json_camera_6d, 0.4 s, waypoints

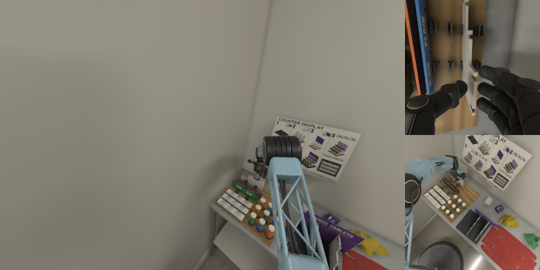R 467 343 1111, 17 78 60, 68 -54 50, 16, tips 0 -20 176, 30 18 178, 0 19 178, -30 19 178. Base. Camera 952, 0 -89 -46
{"arm": {"position": [0.467, 0.343, 1.111], "rotation": [-0.715, -0.321, 0.621, 0.677, -0.539, 0.501], "gripper": 0.016, "thumb": [0.000, -0.020, 0.176], "index": [0.030, 0.018, 0.178], "middle": [0.000, 0.019, 0.178], "ring": [-0.030, 0.019, 0.178]}, "base": [0.000, 0.000, 0.000]}

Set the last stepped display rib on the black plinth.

{"arm": {"position": [0.467, 0.346, 1.113], "rotation": [-0.715, -0.321, 0.621, 0.677, -0.539, 0.501], "gripper": 0.002, "thumb": [0.000, -0.013, 0.176], "index": [0.030, 0.012, 0.178], "middle": [0.000, 0.011, 0.178], "ring": [-0.030, 0.011, 0.178]}, "base": [0.000, 0.000, 0.000]}
